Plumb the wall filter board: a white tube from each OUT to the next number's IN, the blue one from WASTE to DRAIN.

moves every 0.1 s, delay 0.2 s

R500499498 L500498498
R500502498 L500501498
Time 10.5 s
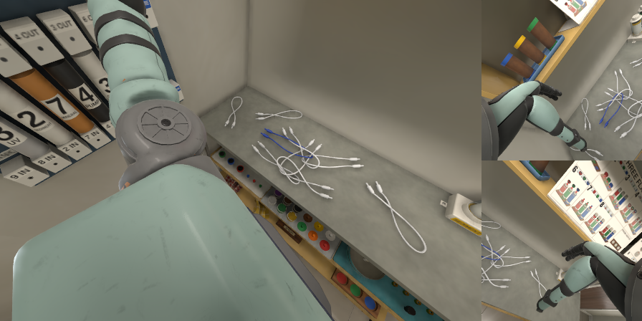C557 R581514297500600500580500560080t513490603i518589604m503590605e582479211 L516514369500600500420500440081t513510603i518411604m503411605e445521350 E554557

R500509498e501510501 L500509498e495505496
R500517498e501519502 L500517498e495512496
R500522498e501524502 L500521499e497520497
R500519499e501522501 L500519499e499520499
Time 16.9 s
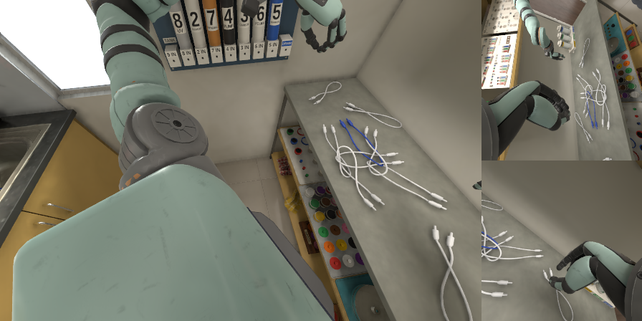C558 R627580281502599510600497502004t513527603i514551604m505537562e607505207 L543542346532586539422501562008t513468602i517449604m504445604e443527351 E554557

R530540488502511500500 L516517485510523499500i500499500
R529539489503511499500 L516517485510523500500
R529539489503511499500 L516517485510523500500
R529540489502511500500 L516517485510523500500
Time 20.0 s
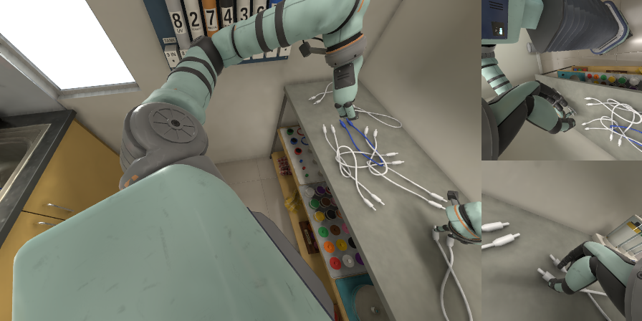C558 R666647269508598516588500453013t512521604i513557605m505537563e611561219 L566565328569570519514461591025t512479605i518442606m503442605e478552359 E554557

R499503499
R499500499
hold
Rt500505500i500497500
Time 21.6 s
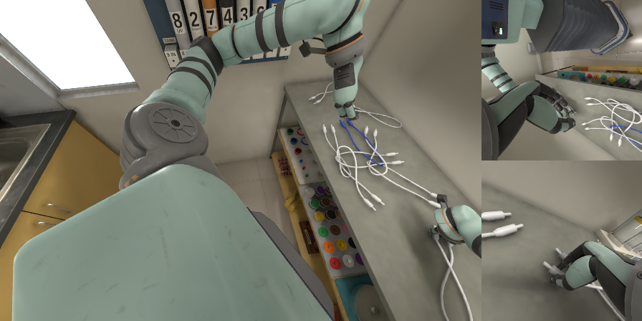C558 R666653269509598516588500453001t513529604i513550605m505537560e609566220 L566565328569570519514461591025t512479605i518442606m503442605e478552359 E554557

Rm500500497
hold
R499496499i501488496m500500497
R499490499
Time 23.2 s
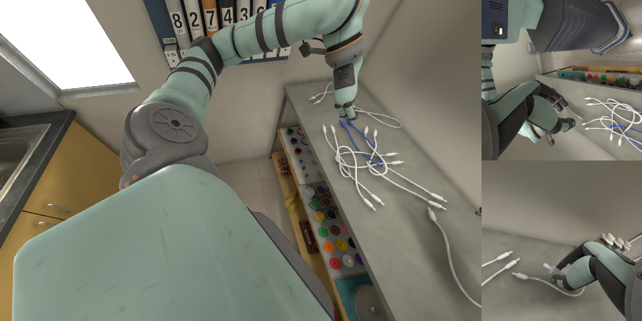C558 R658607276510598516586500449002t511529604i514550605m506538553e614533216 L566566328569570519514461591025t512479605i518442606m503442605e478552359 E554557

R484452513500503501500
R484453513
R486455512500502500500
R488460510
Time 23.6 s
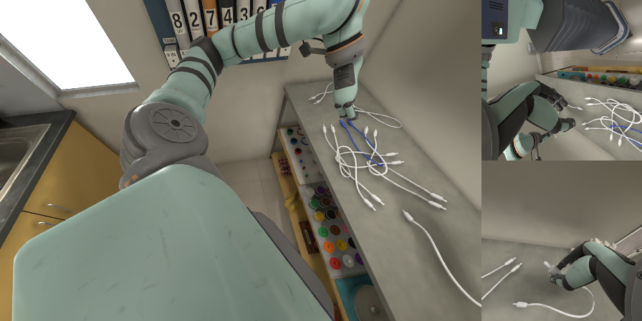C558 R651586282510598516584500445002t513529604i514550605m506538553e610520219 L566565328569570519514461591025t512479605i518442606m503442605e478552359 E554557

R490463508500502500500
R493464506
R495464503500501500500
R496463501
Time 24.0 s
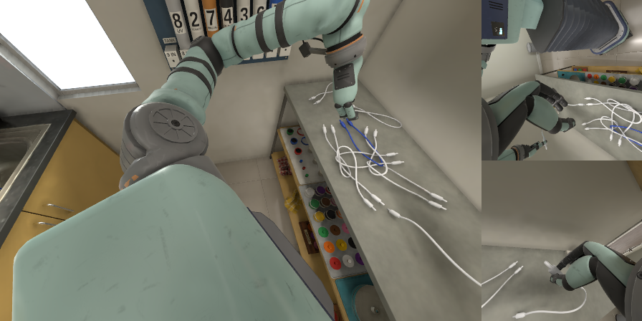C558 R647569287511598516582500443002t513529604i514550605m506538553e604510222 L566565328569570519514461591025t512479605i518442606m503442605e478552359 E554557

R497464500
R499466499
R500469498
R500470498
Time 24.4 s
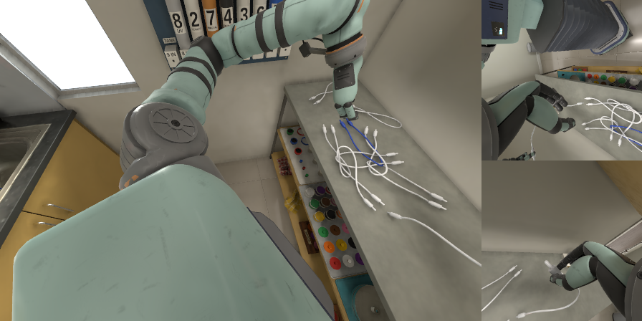C558 R645553288511598516582500442002t513529604i514550605m506538553e599503223 L566565328569570519514461591025t512479605i518442606m503442605e478552359 E554557

R499470499
R499471499
R499475498
R500486498
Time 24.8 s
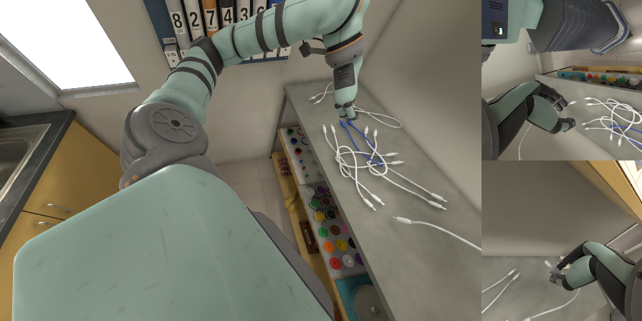C558 R645540288511598516582500443002t513529604i514550605m506538553e595499224 L566566328569570519514461591025t512479605i518442606m503442605e478552359 E554557

hold
R500499498
hold
hold
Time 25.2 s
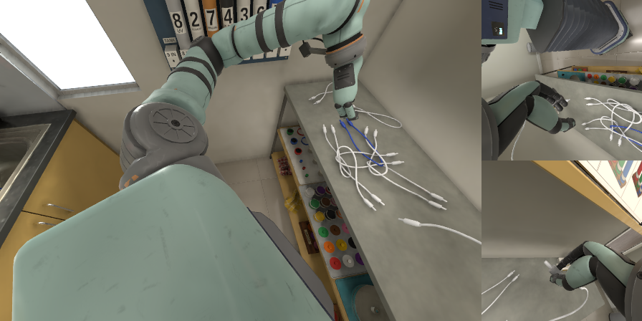C558 R645535288511598516582500442002t513529604i514550605m506538553e593497225 L566565328569570519514461591025t512479605i518442606m503442605e478552359 E554557

hold
R499499497
hold
hold
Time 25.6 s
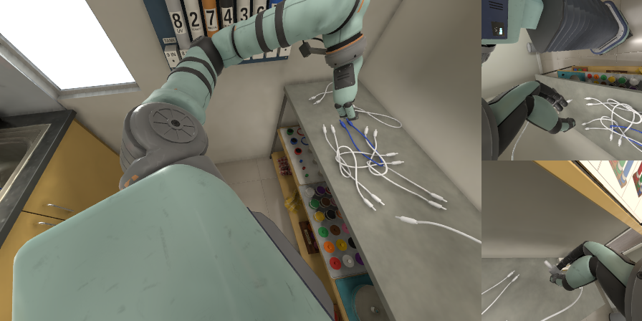C558 R645535288511598516582500442002t513529604i514550605m506538553e593497225 L566565328569570519514461591025t512479605i518442606m503442605e478552359 E554557

hold
hold
hold
Rt505525488i503477489
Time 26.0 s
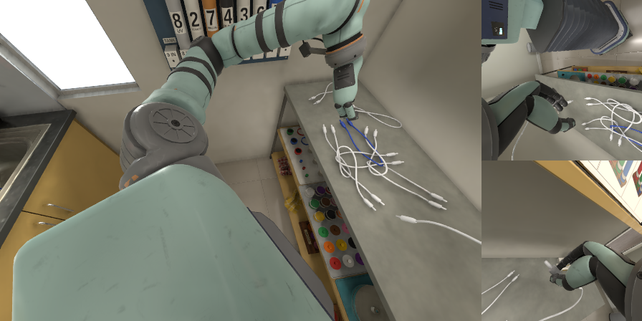C558 R645536288511598516582500442002t513529604i514550605m506538553e593497224 L566565328569570519514461591025t512479605i518442606m503442605e478552359 E554557

R499499497
hold
hold
hold
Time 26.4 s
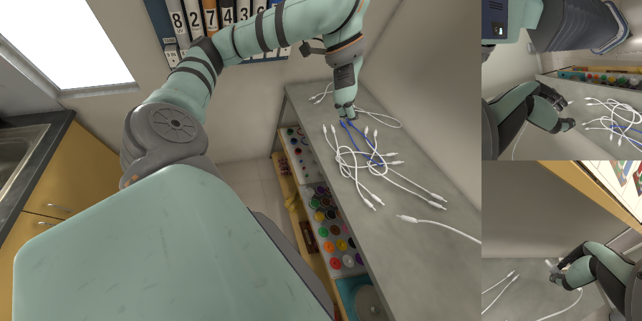C558 R645536288511598516582500442002t515529604i514550605m506538553e593497224 L566565328569570519514461591025t512479605i518442606m503442605e478552359 E554557

hold
hold
Rt501524489i504476488
hold
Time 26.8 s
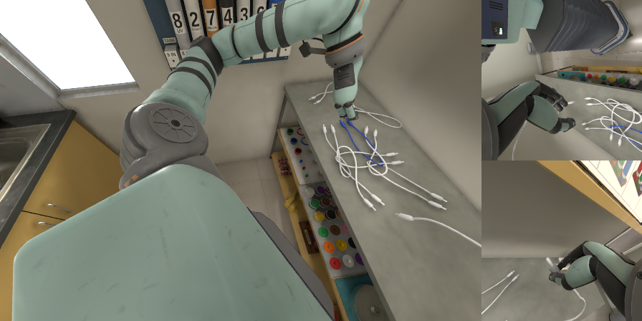C558 R645536288511598516582500442002t517530604i514550605m506538553e593497224 L566565328569570519514461591025t512479605i518442606m503442605e478552359 E554557

hold
hold
hold
Rt500523489
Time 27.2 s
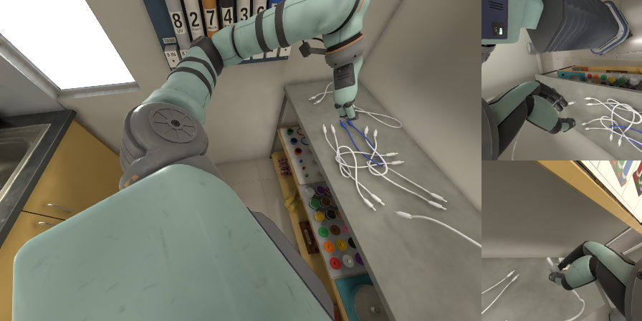C558 R645536288511598516582500442002t517530604i513550605m506538553e593497224 L566565328569570519514461591025t512479605i518442606m503442605e478552359 E554557

hold
L501500496
L510510484501500498500
Rt499523490 L520522469502499497500
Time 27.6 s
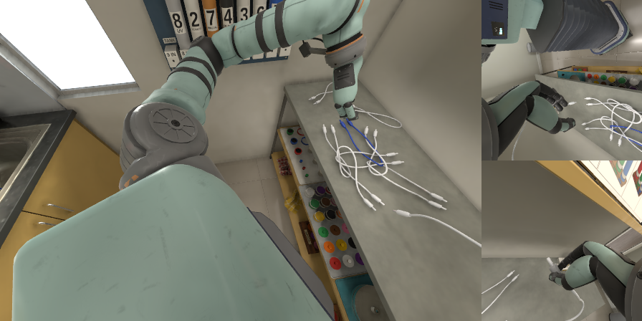C558 R645536288511598516582500442002t517530604i513550605m506538553e593497224 L566566328569570519514461591025t512479605i518442606m503442605e478552359 E554557

L525527462502499497500
L527528461502499497500
L526528461501499496500
L525528461501499496500
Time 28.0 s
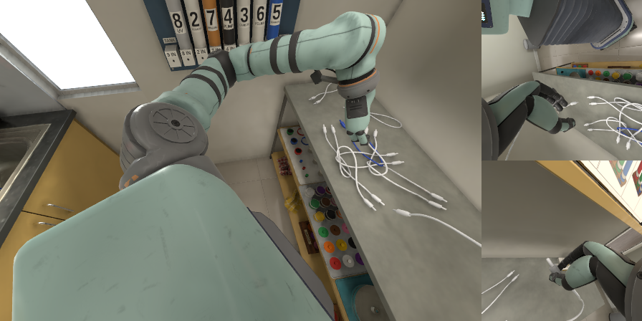C558 R645536288511598516582500442002t516529604i513550605m506538553e593497224 L576576315571567522511458590025t512479605i518442606m503442605e487558357 E554557

L525529461502499496500
L525529461502499496500
Rt499524489i505476488 L525528461501499496500
L525529462501499496500
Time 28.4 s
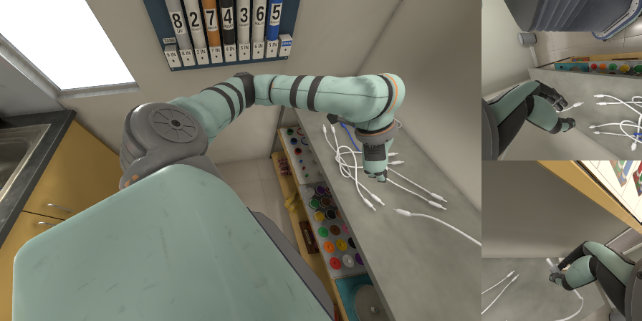C558 R645536288511598516582500442002t516529604i513550605m506538553e593497224 L587589299574562525508456589025t512479605i518442606m503442605e502569350 E554557

L525529462502499496500e525528468
L525529462502499496500e523527465
L526530463501499496500e521523464
L527529466501500496500e518518464
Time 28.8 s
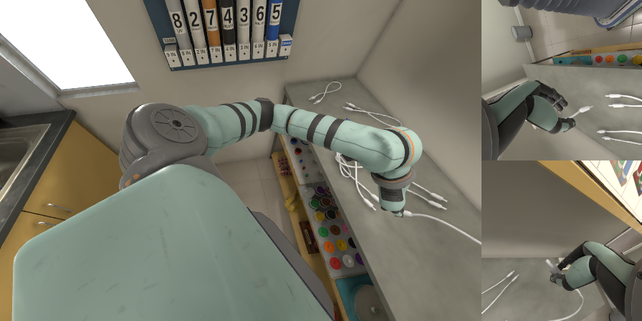C558 R645536288511598516582500442002t514529604i513550605m506538553e593496224 L599602282577558527504454588025t512479605i518442606m503442605e514580337 E554557

L526525480501500497500
L525520497
L523517506
L520514508
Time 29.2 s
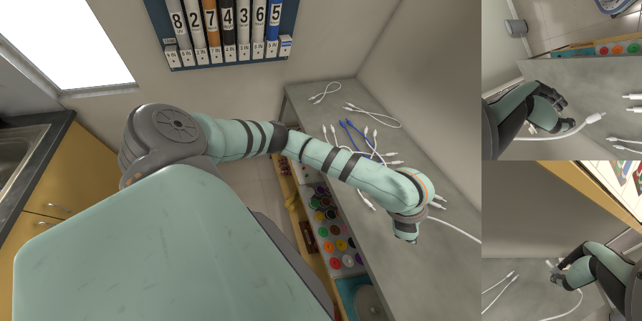C558 R645536288511598516582500442002t513529604i513550605m506538553e593497225 L612615272579554528501452588025t512479605i518442606m503442605e522588323 E554557

L514509507
L507504504
L502501502
R498498499 L500500500
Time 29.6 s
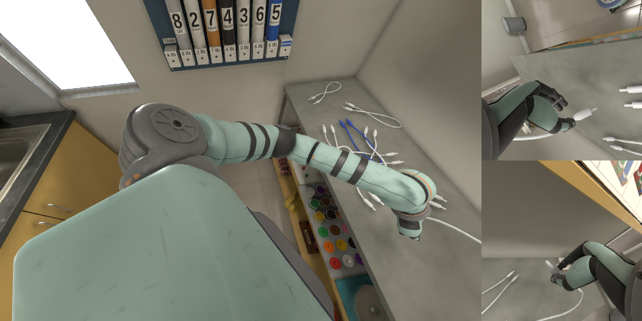C558 R645536288511598516582500442002t513529604i513550605m506538553e593497224 L620620274579554528501452588025t512479605i518442606m503442605e525587319 E554557

L500499500
hold
hold
hold
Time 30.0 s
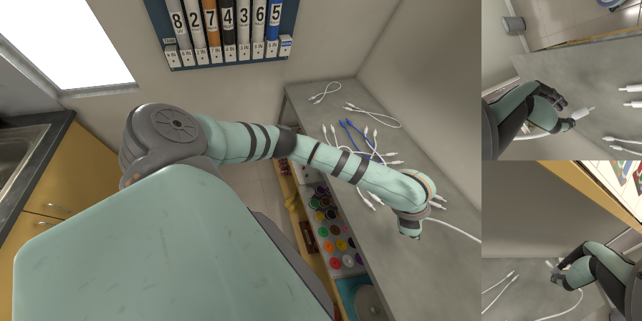C558 R645536288511598516582500442002t513529604i513550605m506538553e593497224 L621621275579554528501452588025t512479605i518442606m503442605e526587319 E554557

hold
L498499500
hold
hold
hold
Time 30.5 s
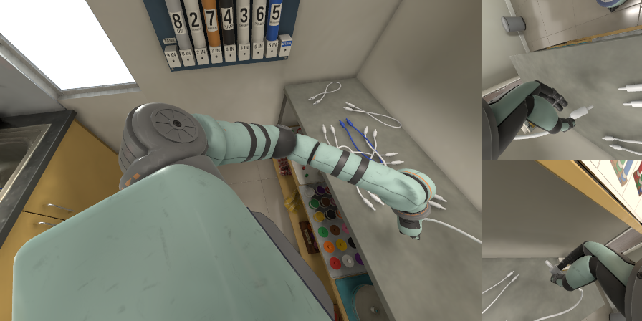C558 R645536288511598516582500442002t512529604i513550605m506538553e593497224 L620621275579554528501452588025t512479605i518442606m503442605e525587319 E554557

L496495497503497505500
L495492495505495509500
L502495495504496506500
L508499496
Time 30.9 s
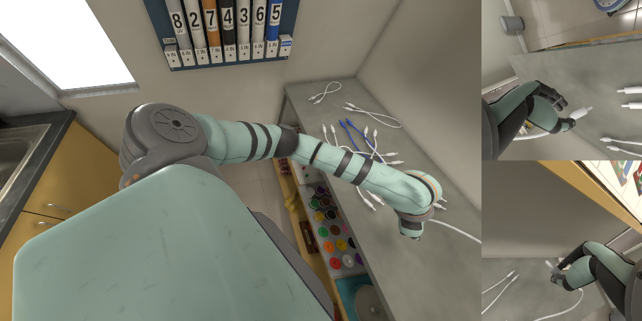C558 R645536288511598516582500442002t512529604i513550605m506538553e593497224 L619620274576557532501450586025t512479605i518442606m503442605e527586318 E554557

L507499497500500501500
L503499499
L501499500500500500500
hold
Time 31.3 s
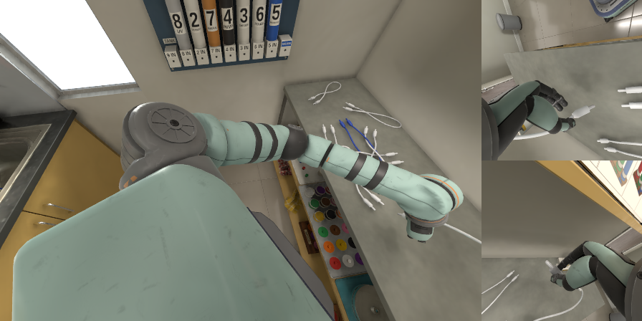C558 R645536288511598516582500442002t512529604i513550605m506538553e593497225 L622620273572560535502448585025t512479605i518442606m503442605e531583315 E554557

L499498499
hold
hold
hold
L502501501
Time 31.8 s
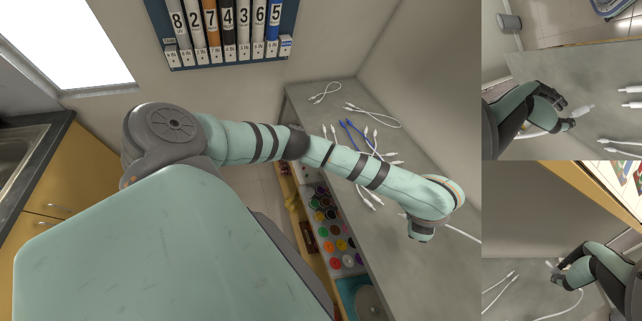C558 R645536288511598516582500442002t512529604i513550605m506538553e593497224 L623620273572559535502448585025t512479605i518442606m503442605e531583314 E554557

L506503501
L507504501
L506504502499500499500
L503502501
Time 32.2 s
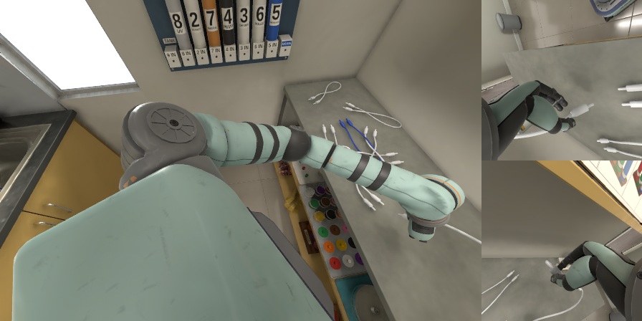C558 R645536288511598516582500442002t512529604i513550605m506538553e593497224 L624621273572559535502448585025t512479605i518442606m503442605e532583313 E554557

Rt503523490i505475487
hold
Lt500496500i500504500m500503500
Lt500494500i500506500m500505500
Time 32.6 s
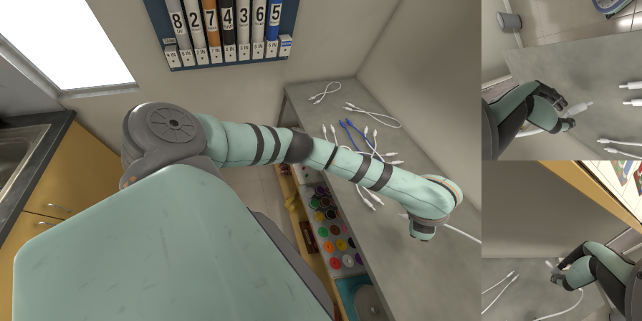C558 R645536288511598516582500442002t512529604i513550605m506538553e593497224 L626623274573559534501449586025t512479605i518442606m503442605e533583311 E554557

Li500506500m500505500
Lt500495500i500506500m500505500
Lt500495500i500506500m500505500
Li500506500m500505500
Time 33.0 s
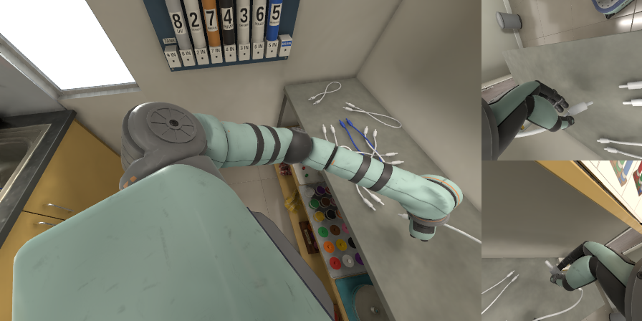C558 R645536288511598516582500442002t513529604i513550605m506538553e593497224 L626623274573559534501449586015t512474605i518447606m504446605e533583312 E554557

Lt500495500i500507500m500506500
Lt500494500i500502500m500506500
Lt501494500i500501499m500506500
Lt501492499i500500498m500506499
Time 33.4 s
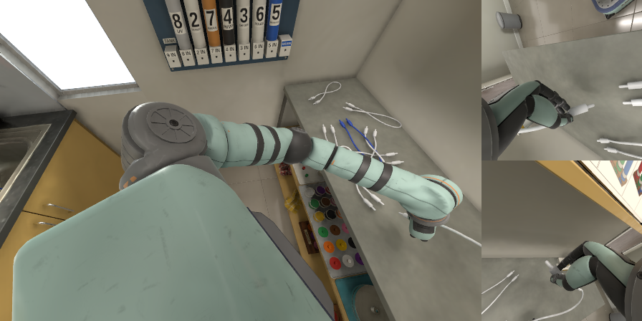C558 R645536288511598516582500442002t513529604i513550605m506538553e593497224 L626623274573559534501449586006t512471605i518452607m504452606e533583311 E554557

Lt501491499m500507499
Lt501493498i500505498m500502499
Lt502488496i499511497m500504497
hold
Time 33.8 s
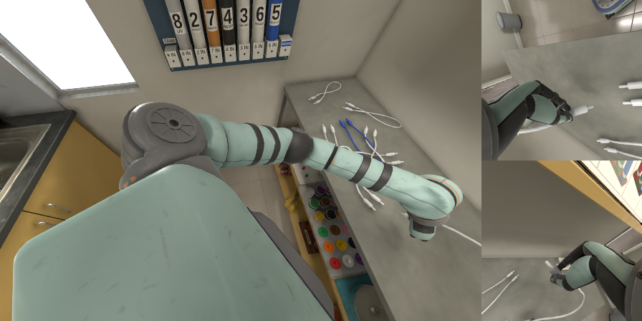C558 R645536288511598516582500442002t513529604i513550605m506538553e593497224 L626623274573559534501449586002t512469606i518453606m503456607e533583312 E554557

hold
Lm501504498
hold
hold
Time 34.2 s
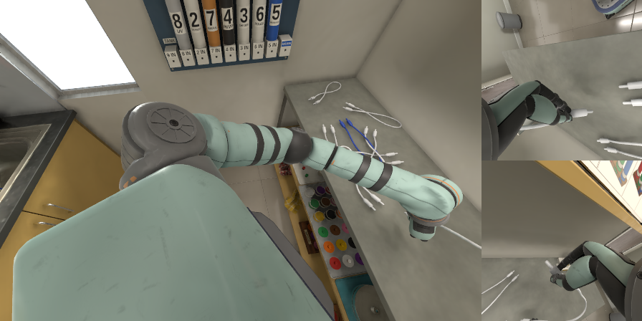C558 R645536288511598516582500442002t513529604i513550605m506538553e593497224 L626623274573559534501449586000t511469606i517459605m503456606e533583312 E554557

Lt502488496
Li500503499
hold
hold
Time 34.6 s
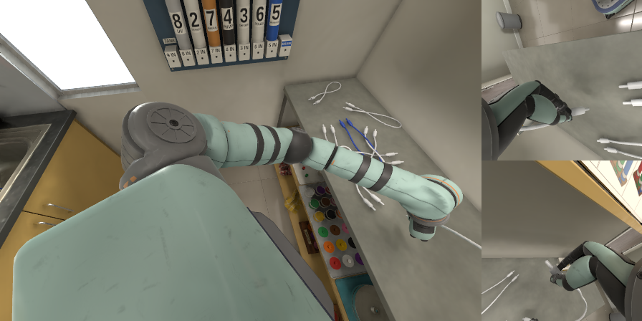C558 R645536288511598516582500442002t513529604i513550605m506538553e593497224 L626623274573559534501449586000t511468605i517462604m503455606e533583312 E554557

hold
hold
Lt502494498i500497501m500500499
Lt501504499i501488502m500493499
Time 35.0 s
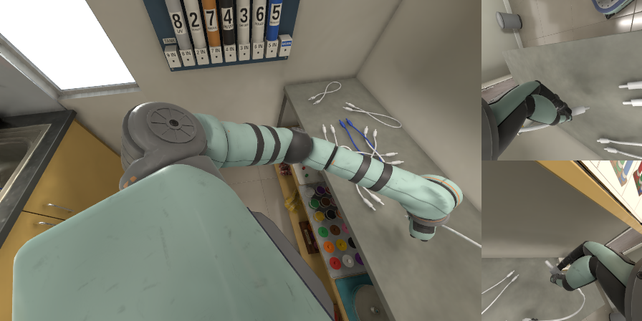C558 R645536288511598516582500442002t513529604i513550605m506538553e593497224 L626623274573559534501449586000t511468605i517462604m503455606e533583312 E554557

Lt501511499i501482501m500488499
Lt501513499i500480501m500488499
Lt500509500i500488500m500492500
Lt500504500i499495500m500497500
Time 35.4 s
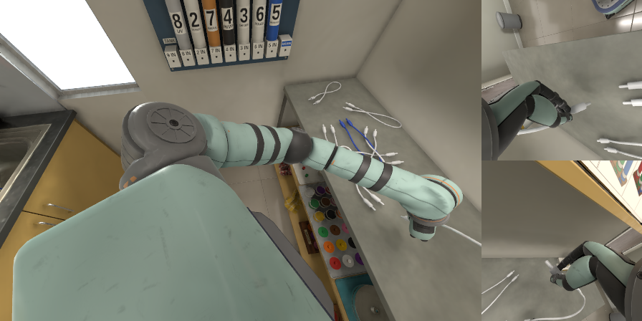C558 R645536288511598516582500442002t513529604i513550605m506538553e593497224 L626623274573559534501449586007t512471605i518453605m503449605e533583312 E554557

hold
L498497499i500501500
L493493497
L488490495
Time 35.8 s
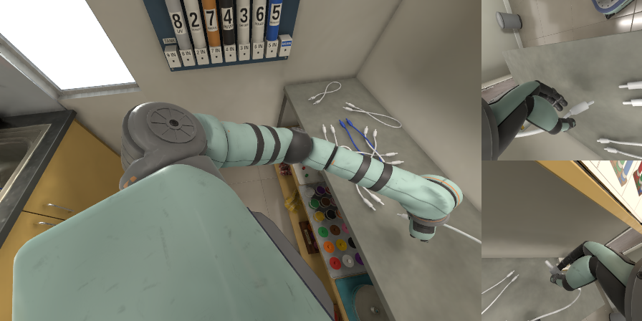C558 R645536288511598516582500442002t513529604i513550605m506538553e593497224 L626623274573559534501449586026t513480604i517441605m503442605e533583312 E554557

L491492496
L496496499
hold
L499499500501500501500
